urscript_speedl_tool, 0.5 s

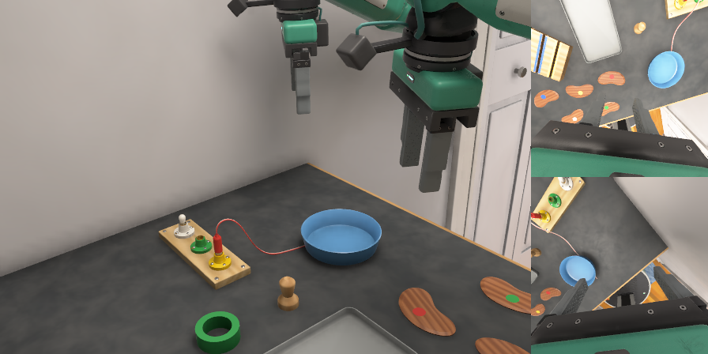R 40 268 846, 0 100 0, -2 0 100, 110. L 154 264 541, -4 100 9, -15 -9 98, 45. Camera 1307, -3 44 90, 100 6 0

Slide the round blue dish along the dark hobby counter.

speedl(in_tool([0.000, 0.000, 0.000, 0.00, 0.00, 0.00]), a=5) # right
rq_move(0) # right
speedl(in_tool([0.034, 0.119, 0.191, -0.26, 0.04, -0.30]), a=5) # left
rq_move(189) # left
